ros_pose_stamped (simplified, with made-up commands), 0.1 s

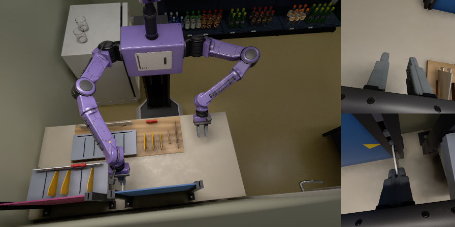R 733 -214 151, 47 0 -88, 0 -100 0, 3. L 512 243 137, 70 0 -72, 1 -100 0, 32. Base. Camera 859 12 1205, -42 5 -90, 10 100 1
right_pose: {position: {x: 0.7334, y: -0.2136, z: 0.1506}, orientation: {x: -0.970, y: -0.001, z: -0.244, w: 0.000}}
right_gripper: {position: 0.0025}
left_pose: {position: {x: 0.5122, y: 0.2432, z: 0.1373}, orientation: {x: -0.926, y: -0.003, z: -0.377, w: 0.001}}
left_gripper: {position: 0.0320}
base: {forward: 0.0000, left: 0.0000, turn_left: 0.000}

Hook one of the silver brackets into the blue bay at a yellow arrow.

right_pose: {position: {x: 0.7333, y: -0.2136, z: 0.1470}, orientation: {x: -0.970, y: -0.001, z: -0.244, w: 0.000}}
right_gripper: {position: 0.0000}
left_pose: {position: {x: 0.5121, y: 0.2434, z: 0.1374}, orientation: {x: -0.927, y: -0.004, z: -0.376, w: 0.002}}
